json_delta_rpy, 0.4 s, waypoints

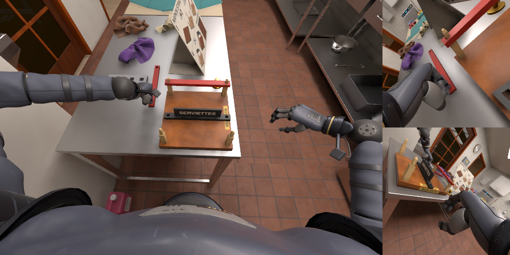R 449 -298 73, 25 33 -91, 55 73 42, 34, tips 15 22 125, 24 71 126, 6 72 125, -10 40 66, -21 39 60. L 555 231 21, 1 0 -100, -100 7 -1, 0, tips 21 -44 80, 17 -48 125, 6 -43 75, -10 -40 66, -22 -39 60. Base. Head 5 60. Camera 116 6 577, 50 4 -87, 9 -100 0

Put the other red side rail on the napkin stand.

{"right": {"position": {"x": 0.1, "y": 0.0, "z": -0.1}, "thumb": {"thumb_x": -0.1, "thumb_y": 0.1, "thumb_z": 0.0}, "index": {"index_x": 0.0, "index_y": 0.7, "index_z": -0.4}, "ring": {"ring_x": 0.0, "ring_y": 0.1, "ring_z": -0.7}, "little": {"little_x": 0.3, "little_y": 0.0, "little_z": 0.0}}, "left": {"position": {"x": -31.6, "y": -2.6, "z": -0.9}, "rotation": {"roll": 0.0, "pitch": 0.3, "yaw": 0.0}, "thumb": {"thumb_x": 0.0, "thumb_y": -0.3, "thumb_z": 0.1}, "index": {"index_x": -0.6, "index_y": -1.4, "index_z": 0.4}, "middle": {"middle_x": 0.0, "middle_y": 0.0, "middle_z": -0.1}, "ring": {"ring_x": 0.0, "ring_y": 0.0, "ring_z": -0.1}, "little": {"little_x": 0.1, "little_y": -0.1, "little_z": 0.6}}, "head": {"pan": 0.1, "tilt": 0.0}}
